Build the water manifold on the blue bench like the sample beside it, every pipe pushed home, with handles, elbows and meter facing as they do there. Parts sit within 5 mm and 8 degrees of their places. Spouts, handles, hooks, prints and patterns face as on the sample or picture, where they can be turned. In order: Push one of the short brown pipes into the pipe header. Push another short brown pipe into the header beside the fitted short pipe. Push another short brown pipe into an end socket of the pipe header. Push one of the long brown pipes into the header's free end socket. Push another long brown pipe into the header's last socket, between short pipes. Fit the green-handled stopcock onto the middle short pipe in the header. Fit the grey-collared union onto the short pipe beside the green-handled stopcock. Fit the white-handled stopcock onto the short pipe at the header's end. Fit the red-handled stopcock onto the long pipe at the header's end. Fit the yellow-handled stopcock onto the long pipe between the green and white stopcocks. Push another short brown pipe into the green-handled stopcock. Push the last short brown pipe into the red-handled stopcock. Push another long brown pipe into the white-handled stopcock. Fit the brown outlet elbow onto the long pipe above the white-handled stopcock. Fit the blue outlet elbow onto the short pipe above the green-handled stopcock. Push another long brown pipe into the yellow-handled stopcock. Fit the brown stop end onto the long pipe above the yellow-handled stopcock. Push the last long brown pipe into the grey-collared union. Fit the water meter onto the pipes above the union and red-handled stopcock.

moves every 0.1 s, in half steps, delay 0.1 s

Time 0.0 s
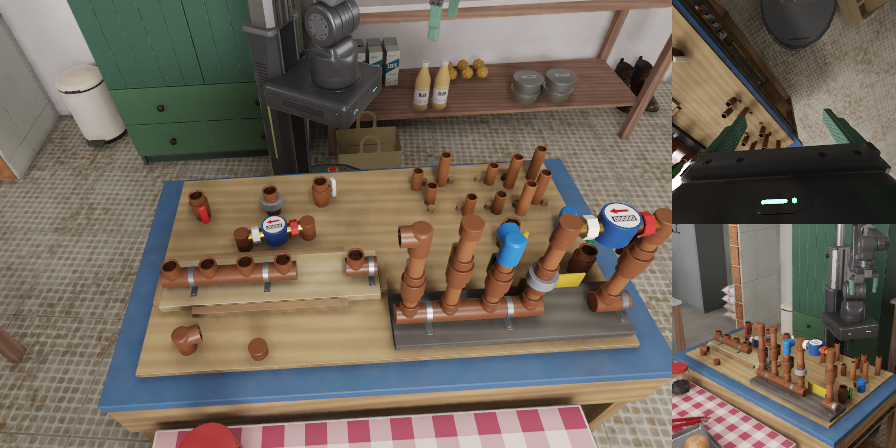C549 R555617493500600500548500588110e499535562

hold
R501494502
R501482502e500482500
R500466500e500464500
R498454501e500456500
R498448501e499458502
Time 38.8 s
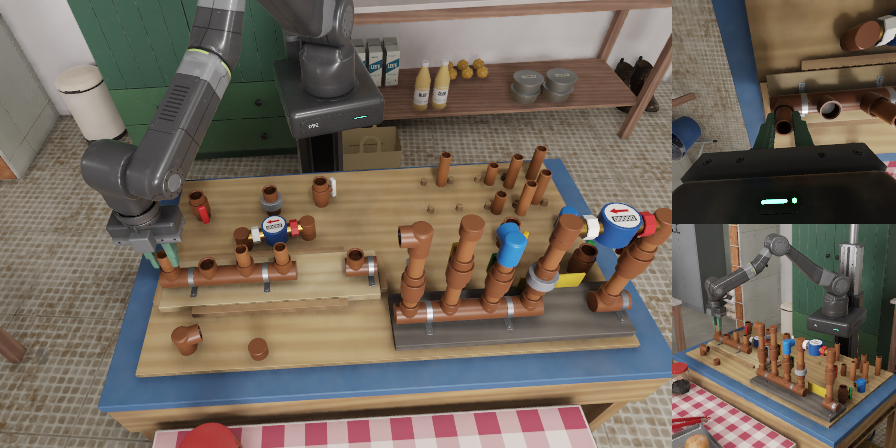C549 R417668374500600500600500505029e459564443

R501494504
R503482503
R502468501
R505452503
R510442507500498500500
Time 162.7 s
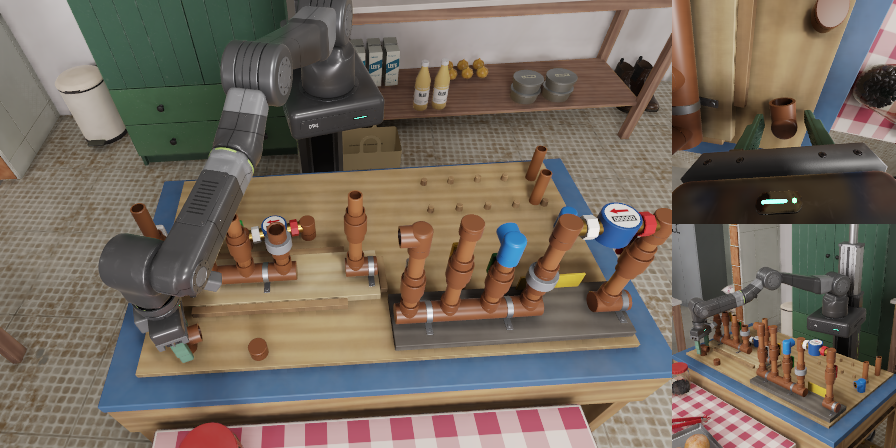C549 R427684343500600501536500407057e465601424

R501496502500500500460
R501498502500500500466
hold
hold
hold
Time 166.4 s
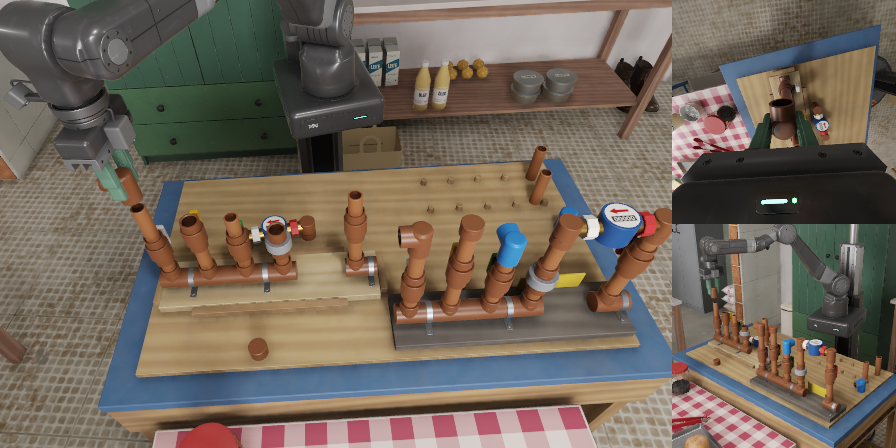C549 R417619373500600500504500600031e464550453

R500522508501484502500
R502516506
R501508504
hold
R502498501
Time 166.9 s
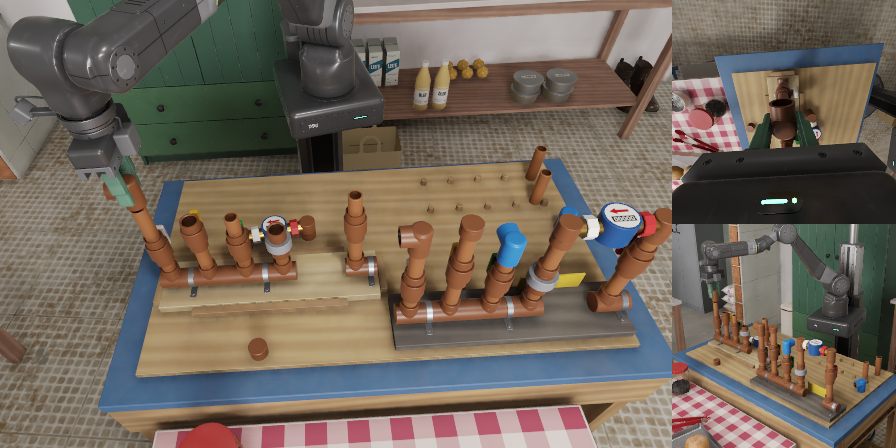C549 R416624375500600501494499600031e463550453

hold
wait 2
R501502504498502499500
R501506504
R501510502500502500500
R502512501
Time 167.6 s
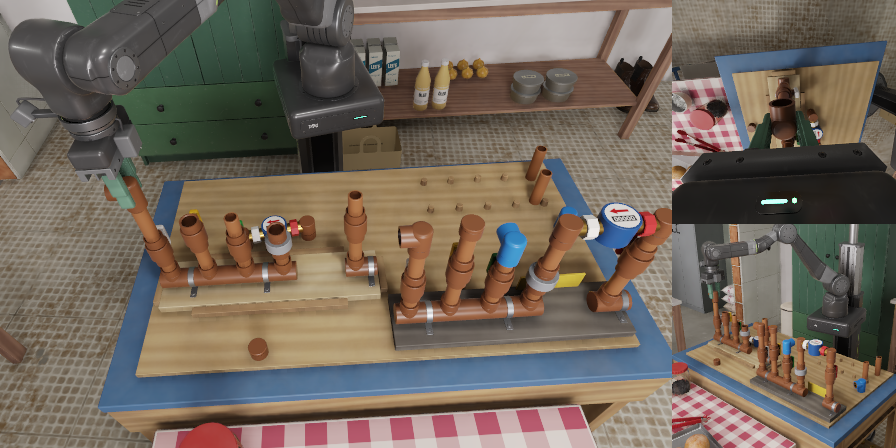C549 R416625375500600500495500600031e463550454

R502516501
R501518504
R503526503
R503532503
R503538503
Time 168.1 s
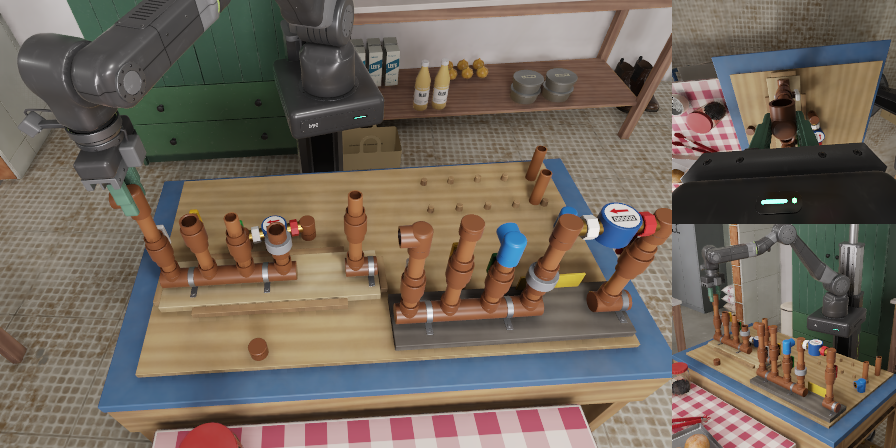C549 R417630375500600500495500600031e463551453

R503538503
R502544501
R502548501
hold
hold
R502546499
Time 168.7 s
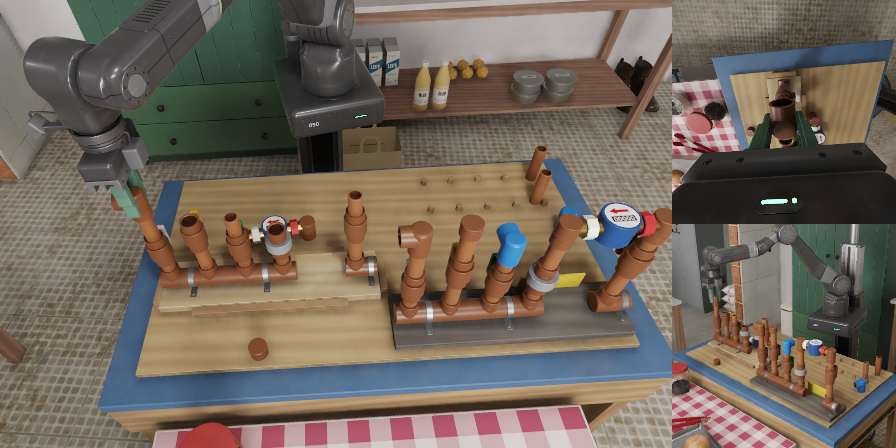C549 R417630375499600499495501600031e463551452

R502544499
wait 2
R502524501502500499510
R502506501502500499513
R502504501
hold
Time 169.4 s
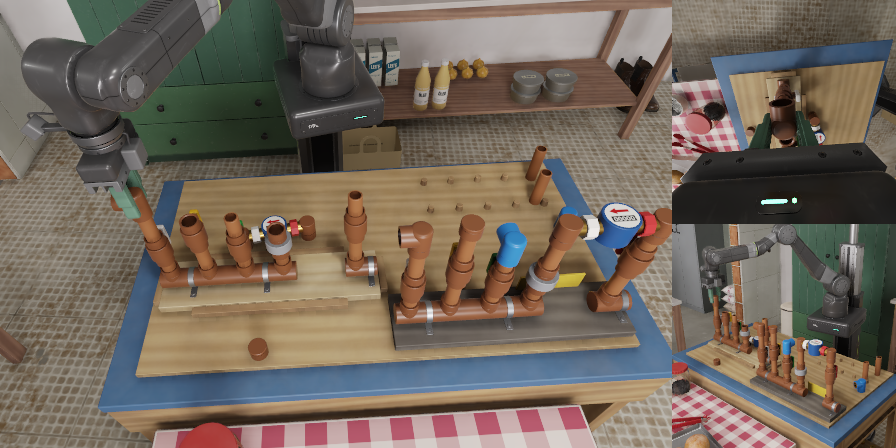C549 R417630375500600500495500600031e463551452

R503502503
hold
hold
R501496504
R501484502
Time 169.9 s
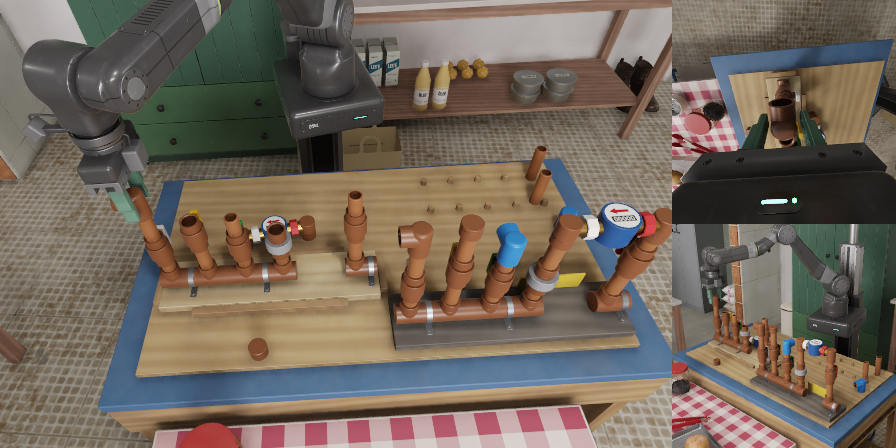C549 R417631375500600500495500600044e463551452

R501468502
R503450503
R507442504
R530454510500496500500
R555474520500490500500
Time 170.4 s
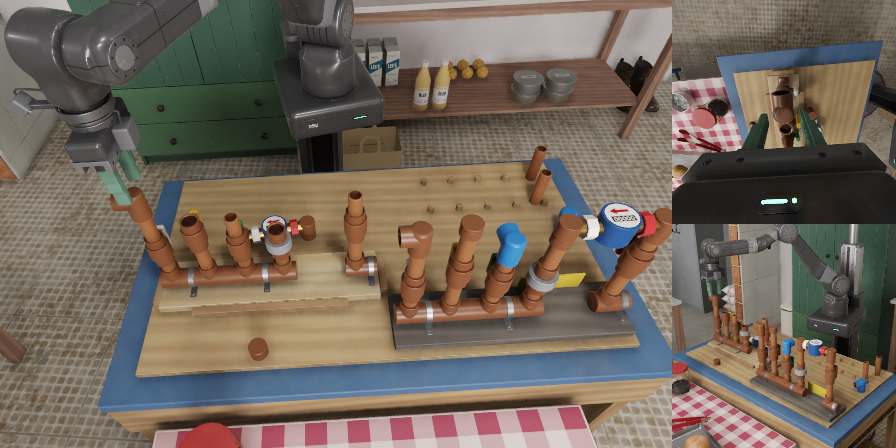C549 R418620375500600500495500600044e464549454

R587498529500486500500
R607516534500482500500
R619526537500482500500
R621530538500482500512
R622530540500480500500
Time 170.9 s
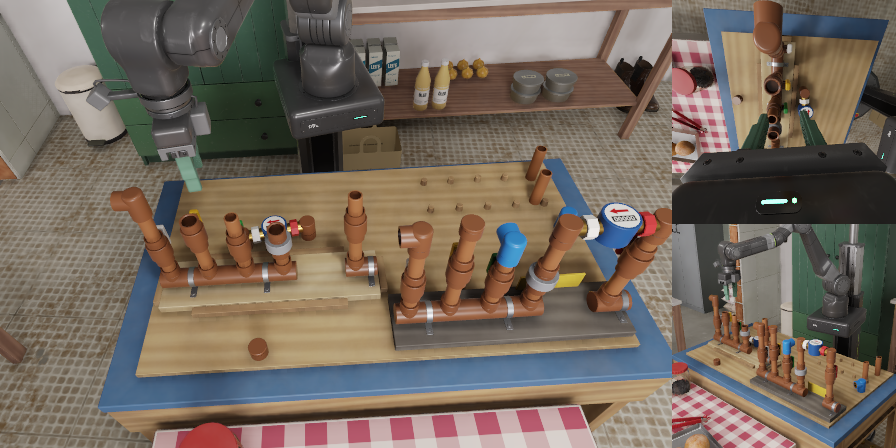C549 R441622382500600500482500598044e476538464

R621530538499480498500
R621530538499480498500
R621532538500480500500
R621530538500482500500
R621530538502482499500
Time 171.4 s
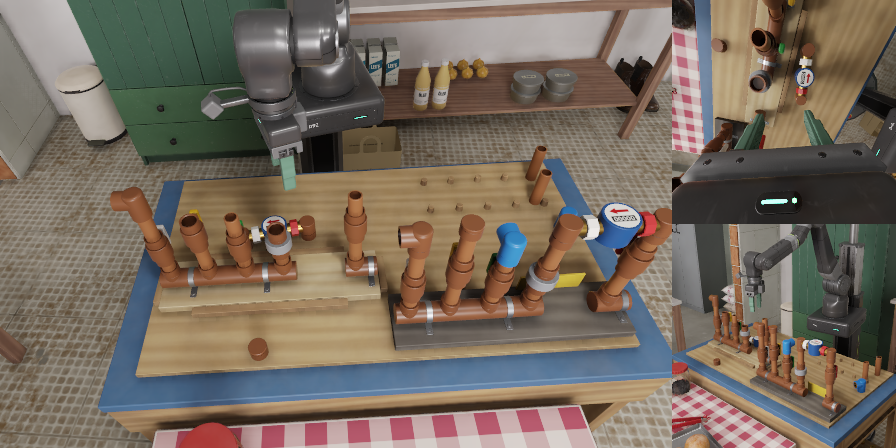C549 R478632393499600500462500592056e491530473

R621530536501480498500
R622532534499480498500
R621532532499480498500
R622530528500480500500
R622530521500482500500
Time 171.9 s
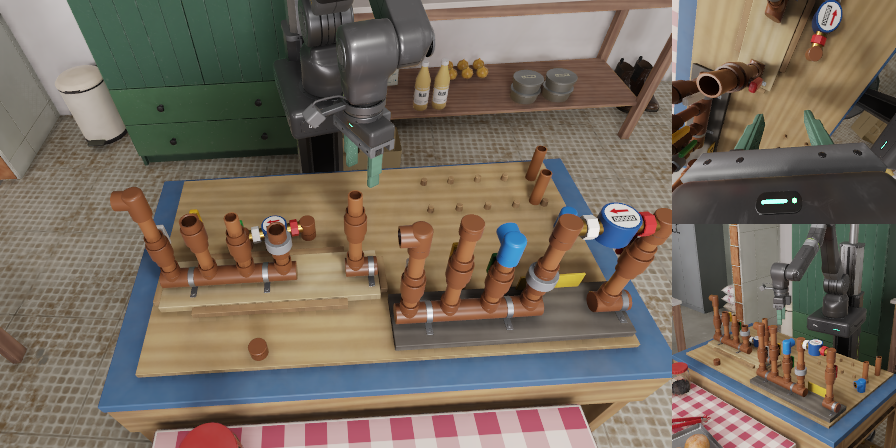C549 R511641402500600500445500584056e504529478

R624532519499482498500
R625532515499480498500
R624530511499480498500
R625530508499480498500
R625530508499480498500
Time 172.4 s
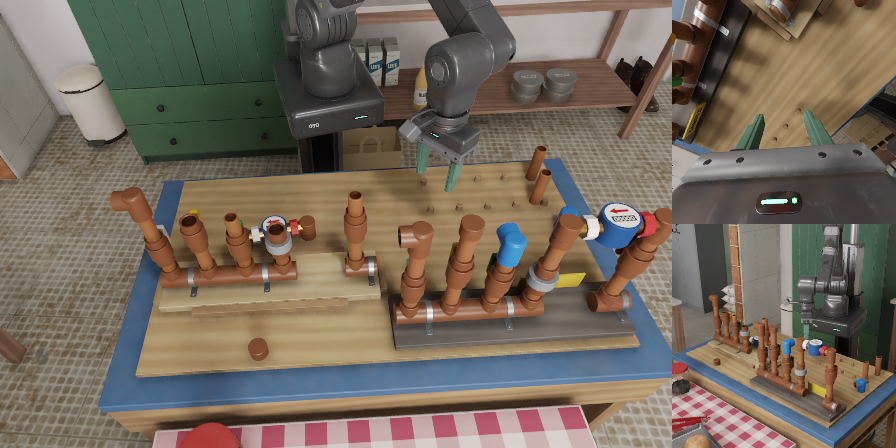C549 R546650405499600500431500572056e520534476

R623530509500482500500
R623530507500482500500
R624530506499480498500
R623530507499480498500
R623530507499480498500
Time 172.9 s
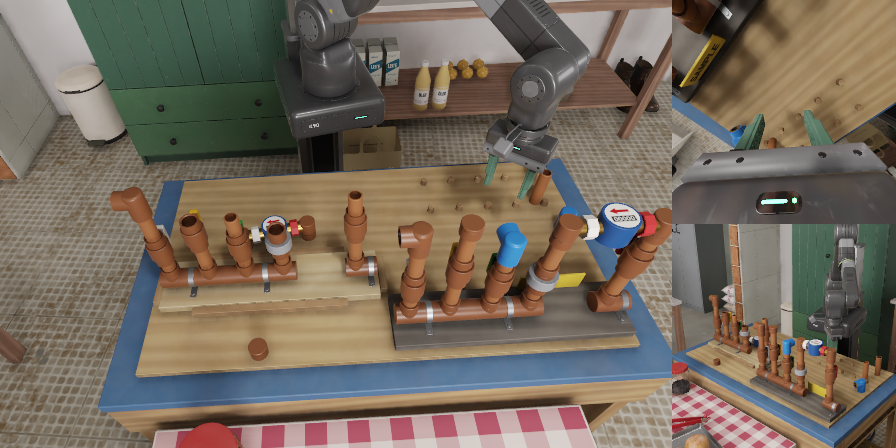C549 R581658407499600500419499558056e540545472

R619530508501482498500
R608530507501484498500
R595528504499486498500
R572528505499488498500
R551528504499490498500
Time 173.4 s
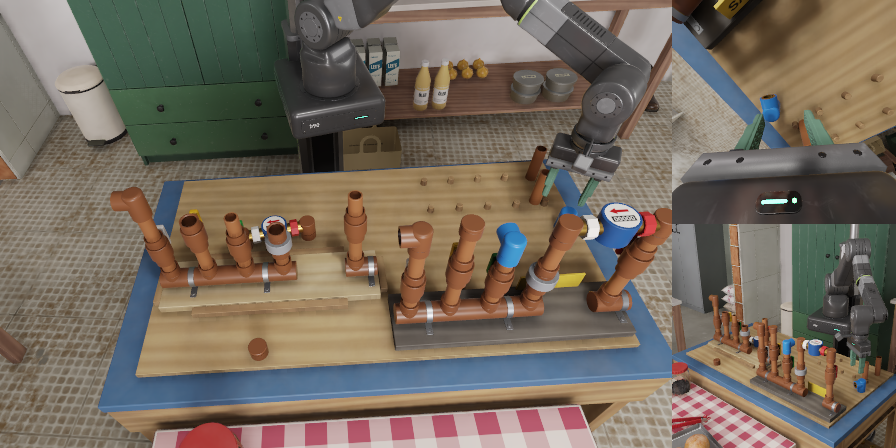C549 R609666408499600500411499546056e558561471

R525524501
R509518502
R501508502
hold
hold
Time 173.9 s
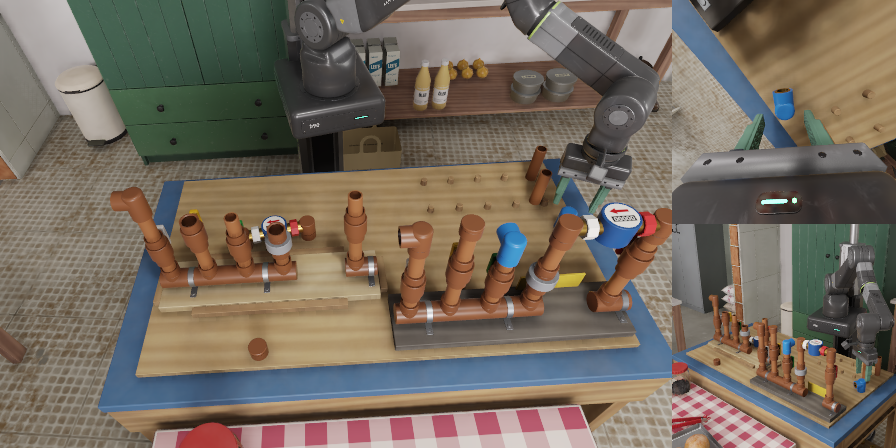C549 R616672409500600500409500542056e563568470

R496498501
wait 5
R496498499
R494498500
hold
hold
hold
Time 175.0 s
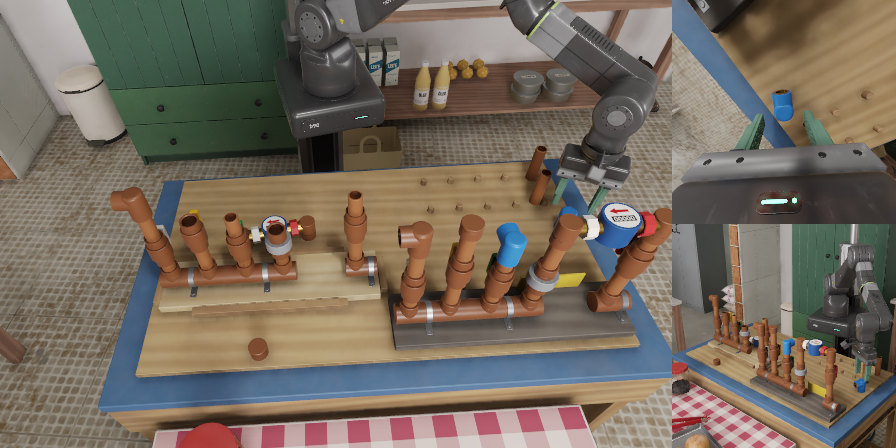C549 R616672408500600500409500542056e563568470

R496512501500496500500
R496528501500494500500
R496544501500496500500
R497550503500498500500
R497538503
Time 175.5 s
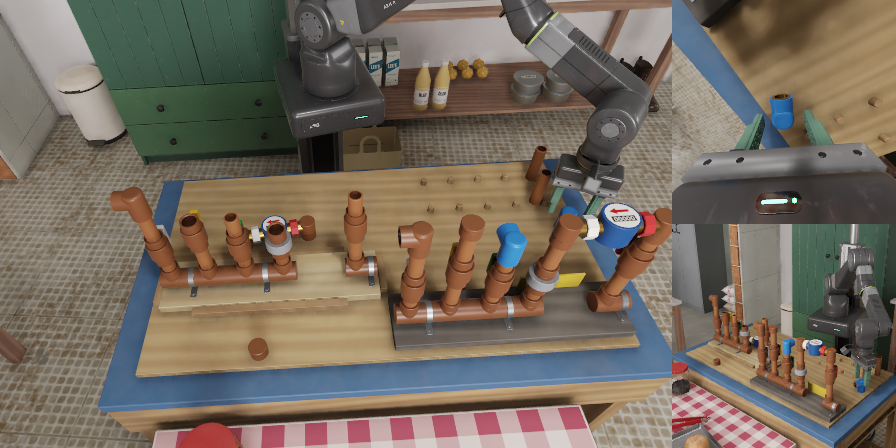C549 R615678408500600500408500539056e564571469

R498520501
R498506501
hold
R499496502500500500460
R498496501500500500460
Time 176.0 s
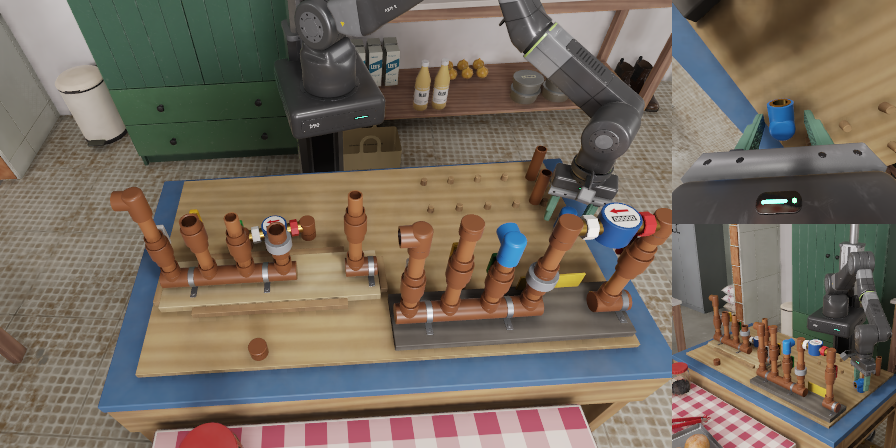C549 R615684408500600500408500539056e566574468

R498498501500500500460
hold
R499498502499500498460
hold
hold
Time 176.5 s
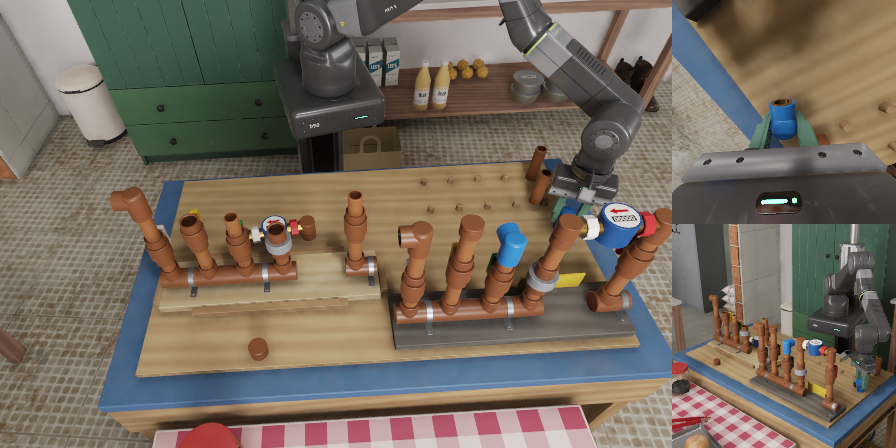C549 R615684409500600500408500539031e566574468

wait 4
R496482501
R494466502
R482450503500506500500
R462446505501516502500
R429446508501532502500
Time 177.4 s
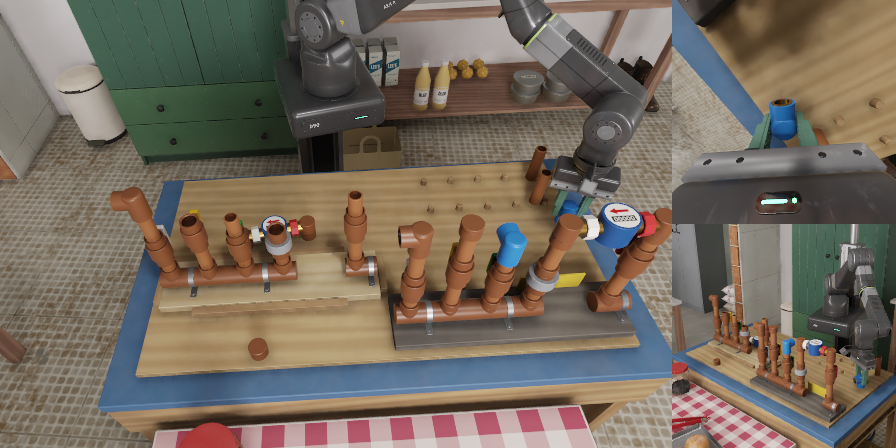C549 R614678409500600500408500540031e563569469

R401454509500544500500
R385460512500550500500
R381464513500552500500
R381466513501552502500
R380466511501552502500
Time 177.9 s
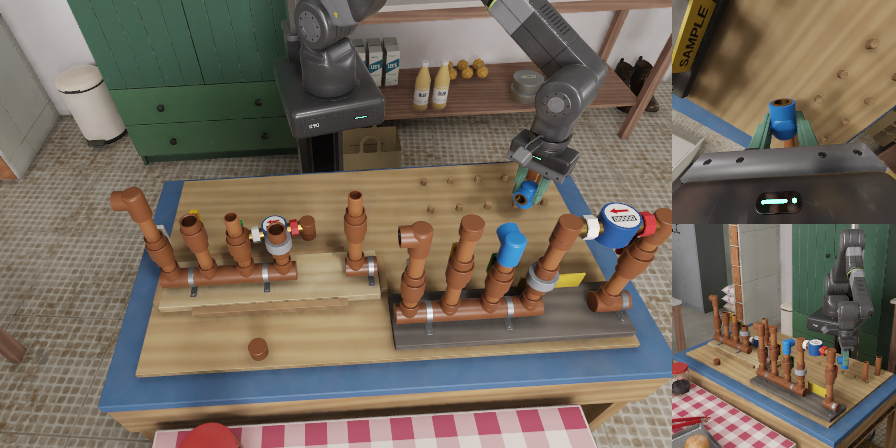C549 R588666411501600500432501573031e547550472

R380466511500552500500
R381466513500552500500
R380466511501552502500
R382466509501552502500
R382466502500554500500
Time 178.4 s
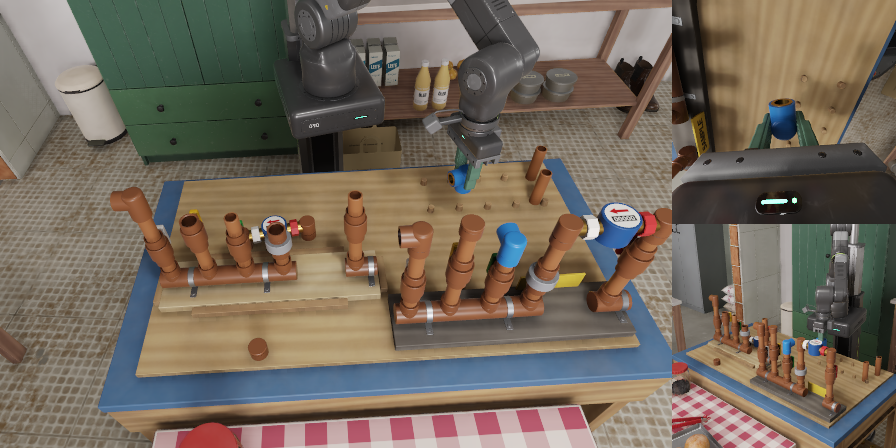C549 R556657414500600500475500597031e528536477

R382466494500554500500
R382466486501552502500
R384466479501552502500
R387466468500552500500
R389466461500552500500
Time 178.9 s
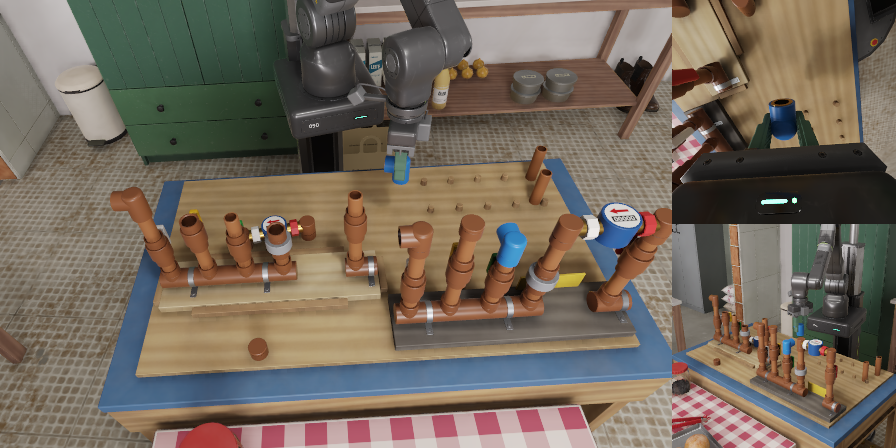C549 R524648412501600500526500597031e511529481

R393466453501552502500
R396466448501552502500
R395466446501552502500
R395466445498552501500
R395468446498552501500
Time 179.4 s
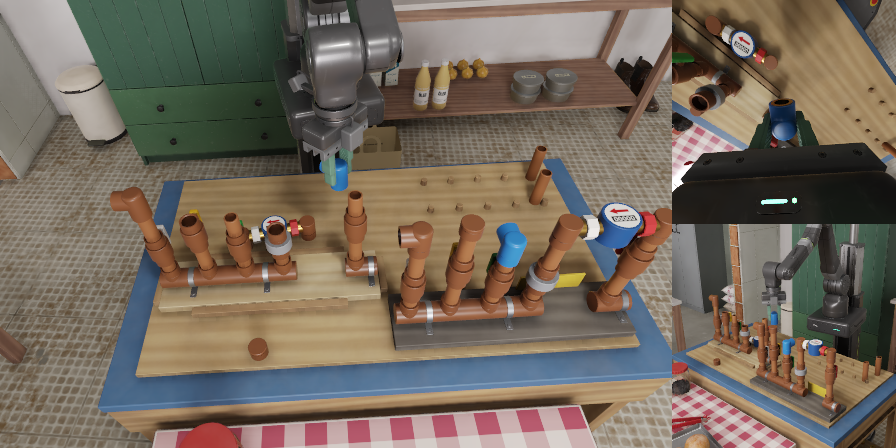C549 R494639399501600500569499572031e498530476

R397468446501552502500
R400466447501552502500
R402468449498550501500
R411474457498544501500
R425482463500538500500
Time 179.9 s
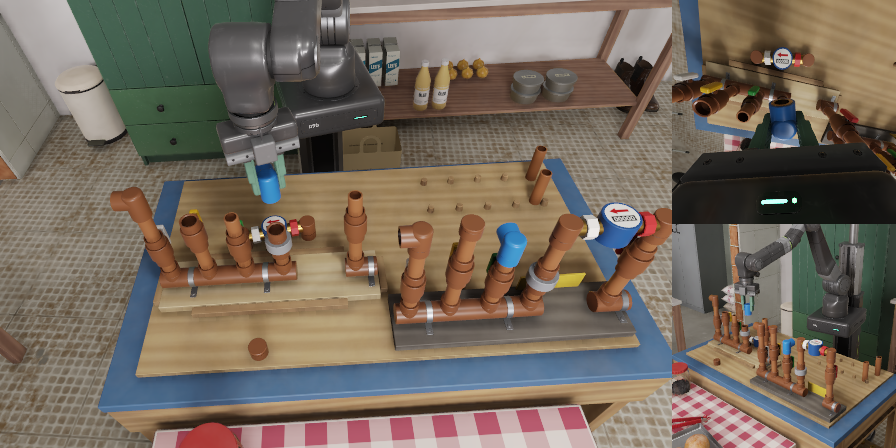C549 R466631383500600500595500530031e487535466

R444496472500530500500
R462510482499520502500
R481518491499510502500
R496516499
R502510501
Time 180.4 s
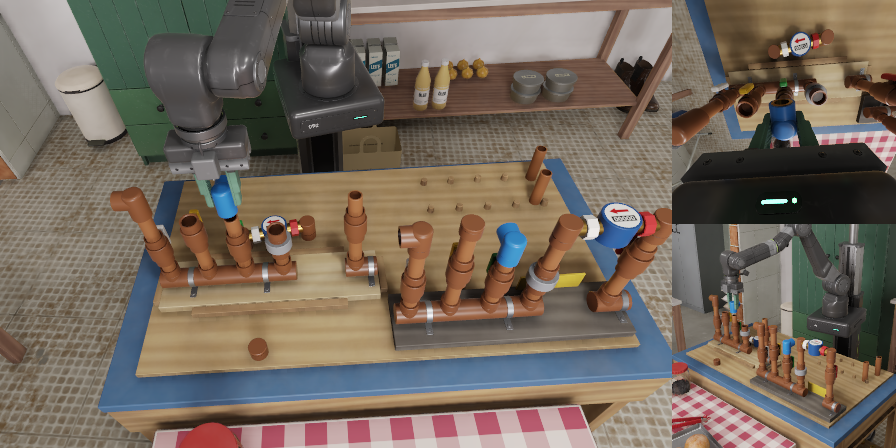C549 R452631376500600500600500506031e480541459

R503502503
hold
hold
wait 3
R505498503
hold
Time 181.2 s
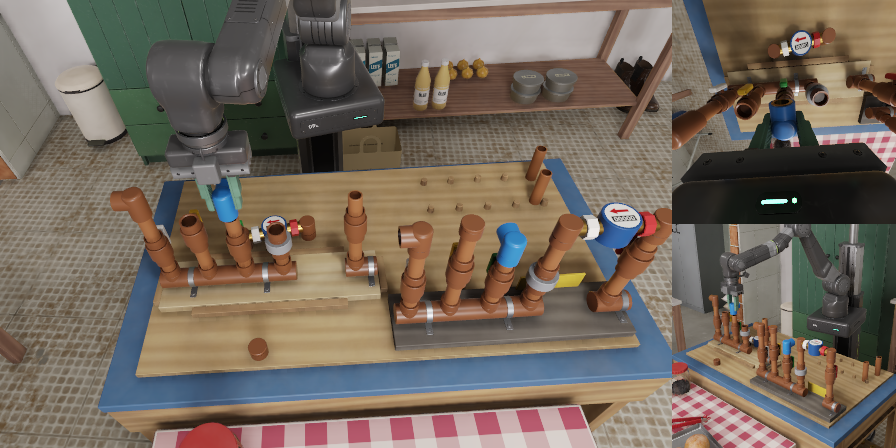C549 R452633376500600500600500506031e480541458

hold
hold
R501502504
R501506504500502500500
R501510504
R501514502
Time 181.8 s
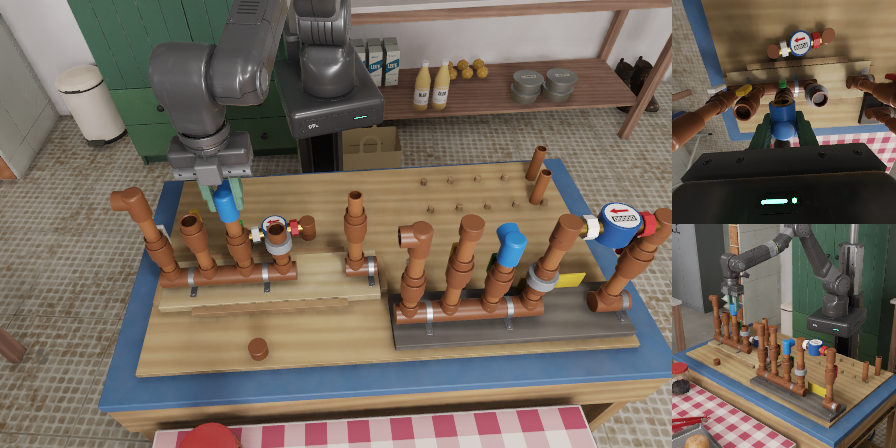C549 R452633376500600500600500505031e481541458

R501516502
R501518502
R503524503
R503532503
R503536503
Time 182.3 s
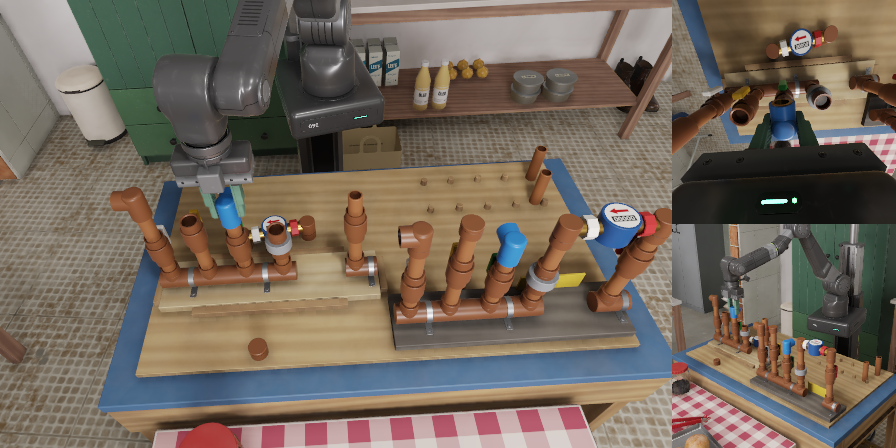C549 R452638376500600500600500505031e480543457

R503538503
R502542501
R502546501
R502548499
hold
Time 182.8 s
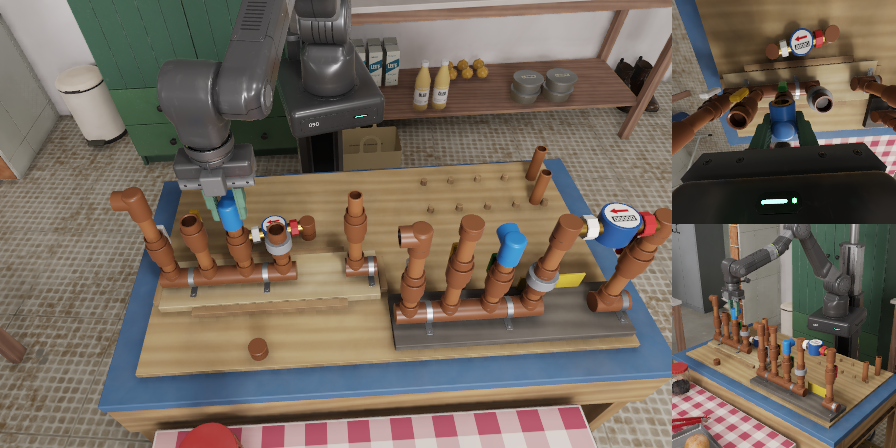C549 R452639377499600499600501505031e480543456

R502544499
R502542499
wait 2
R502524499499500498510
R502508499499500498513
R502504499
hold
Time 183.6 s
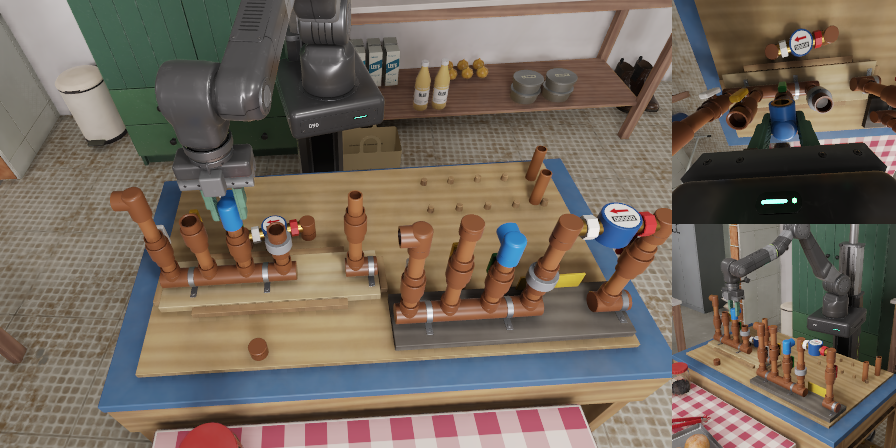C549 R452640376500600500600500505044e480543456

hold
R501492504
R501482504
R501468502
R501446504
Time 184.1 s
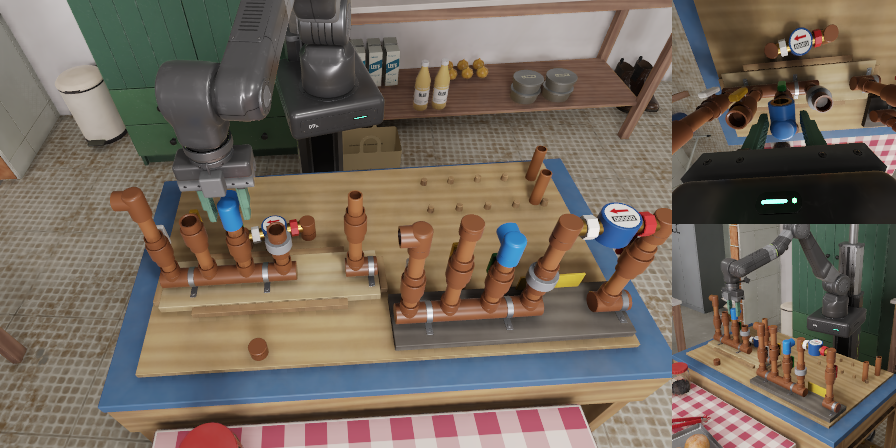C549 R452639376500600499600500505044e480543457

R508432506
R533442514500494500500
R564462521500488500500
R595486533501482502500
R613506541501478502504
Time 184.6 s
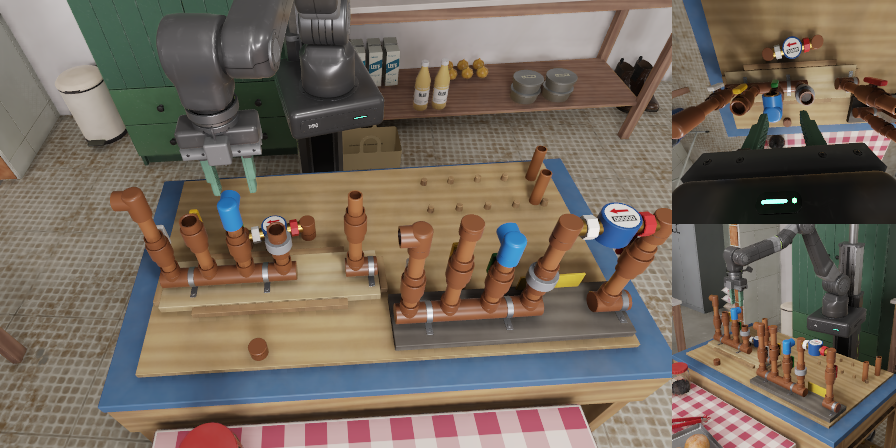C549 R457626378500600499600500508044e484537464

R620520543500476500500
R620526543499476498500
R618528543502478499500
R618528543502478499500
R620528543499476498500
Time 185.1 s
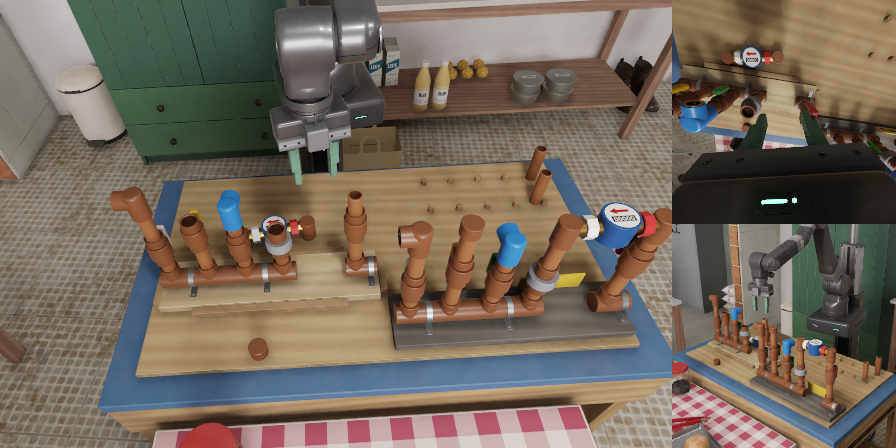C549 R491630389500600500595501531048e497531473

R620528543499476498500
R618528543500478500500
R618528541500478500500
R618528541499476498500
R618528541499476498500
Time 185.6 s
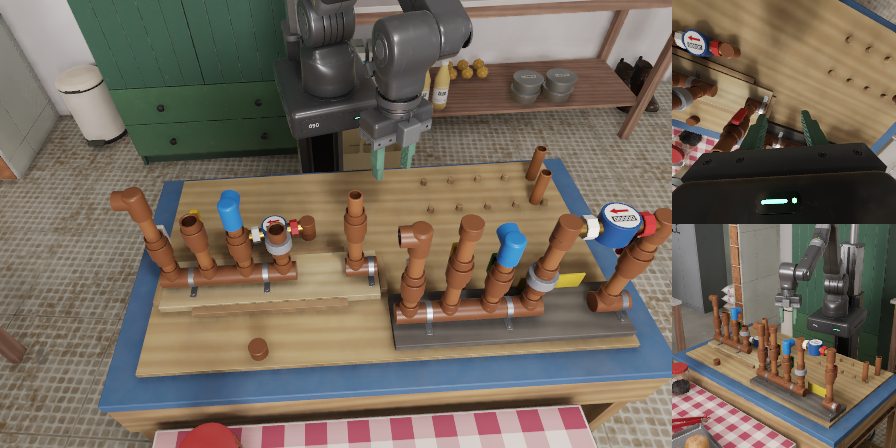C549 R524638401499600500586501551048e510530478

R618528541502478499500
R618528541502478499500
R618528541499478498500
R616528544499476498500
R616528542499476498500
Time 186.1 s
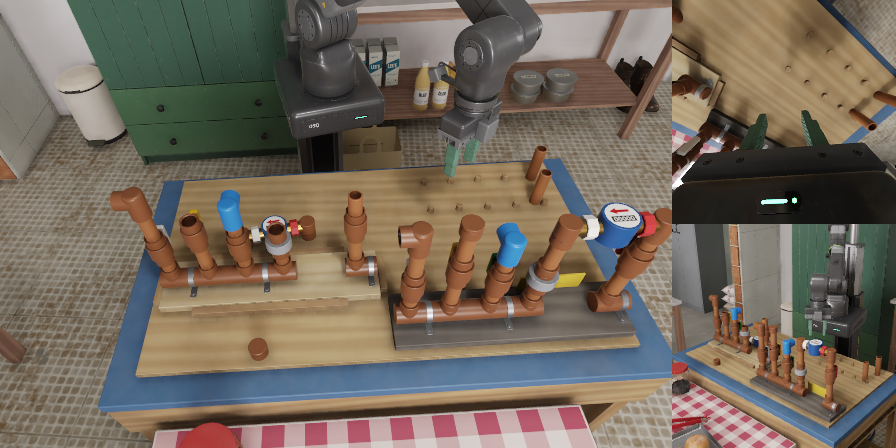C549 R557646411499600500573501568048e526534480

R617528540499478498500
R616528542502478499500
R614526543502478499500
R604526537499480498500
R588526533499482498500
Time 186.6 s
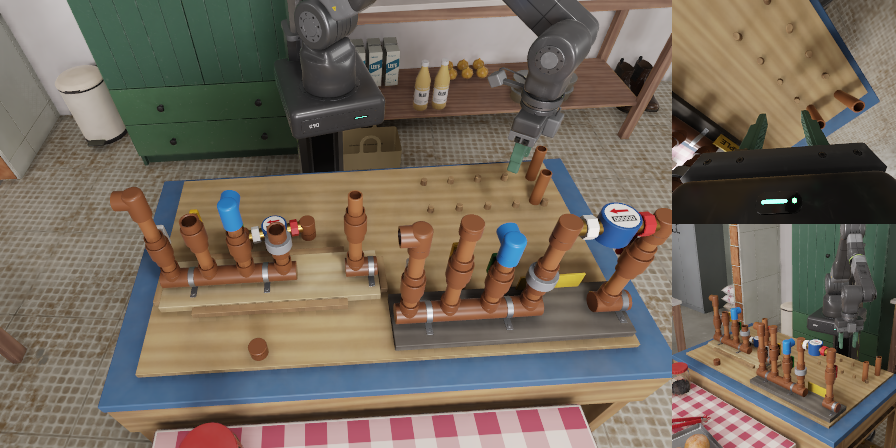C549 R590654422499600500556500583048e544542482

R567526525499486498500
R547526518499490498500
R524524510
R507518504
R500508500
